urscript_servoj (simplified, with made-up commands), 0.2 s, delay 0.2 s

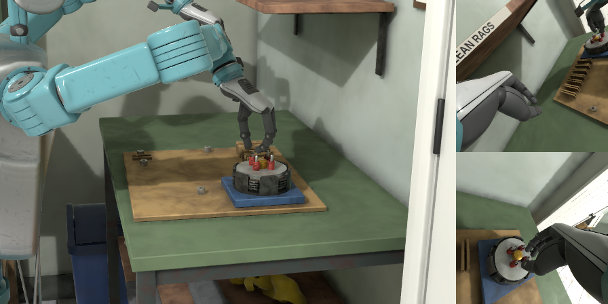R joints 139 44 -114 110 80 -103 124, 551 -296 123, 0 0 -100, 41 -91 0, 18, tips 15 30 124, 24 64 125, 6 64 125. L joints 142 37 -109 88 -69 48 -173, 641 114 235, 13 -11 -98, -73 66 -18, 1, tips 16 -35 124, 16 -59 125, 7 -43 74. Torso joints 139. Base. Camera -153 -1614 561, 42 86 -29, 90 -44 1
right: servoj([2.4283, 0.7743, -1.9937, 1.9259, 1.4027, -1.8002, 2.1650])
right: rq_move(206)
right: set_thumb([0.015, 0.030, 0.124])
right: set_index([0.024, 0.064, 0.125])
right: set_middle([0.006, 0.064, 0.125])
left: servoj([2.4825, 0.6500, -1.8987, 1.5348, -1.1959, 0.8340, -3.0120])
left: rq_move(253)
left: set_thumb([0.016, -0.035, 0.124])
left: set_index([0.016, -0.059, 0.125])
left: set_middle([0.007, -0.043, 0.074])
set_torso([0.139])
set_base([0.000, 0.000, 0.0000])

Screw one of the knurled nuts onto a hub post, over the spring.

right: servoj([2.3898, 0.5849, -1.9253, 1.9086, 1.4077, -1.7251, 2.1084])
right: set_thumb([0.014, 0.030, 0.124])
right: set_index([0.024, 0.064, 0.126])
right: set_middle([0.006, 0.063, 0.125])
left: servoj([2.4802, 0.6487, -1.8987, 1.5322, -1.1954, 0.8334, -3.0139])
left: rq_move(251)
left: set_thumb([0.016, -0.034, 0.124])
